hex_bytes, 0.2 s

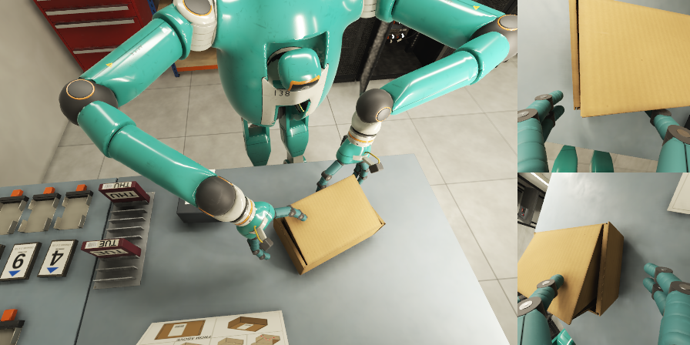R 39 608 197, 56 83 -5, -72 46 -52, 114, tips 0 -67 146, 12 65 146, -12 65 147. L 206 612 344, -12 96 -25, -90 -21 -38, 114, tips 0 66 145, 12 -65 147, -12 -65 146. Base. Camera 717, -3 85 53, 100 3 0

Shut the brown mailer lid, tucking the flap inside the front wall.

76C83F87580080080018680080080080080080080080080078780E78580080080016B800800800800800800800800800800800800
